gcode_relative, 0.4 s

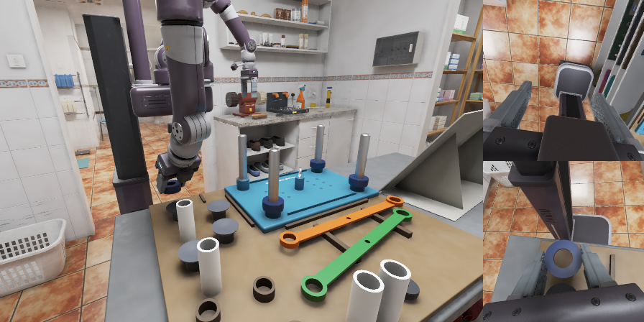R -45 -285 935, -18 60 -78, 96 29 -1, 51. L 438 180 1137, 0 0 -100, 0 -100 0, 94. Base. Camera -108 -884 1192, 40 86 -32, 90 -43 -2

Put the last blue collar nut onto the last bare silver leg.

T1 G91 G1 X62.2 Y-19.1 Z60.7 A0.2 B0.3 C-21.0 S40.9
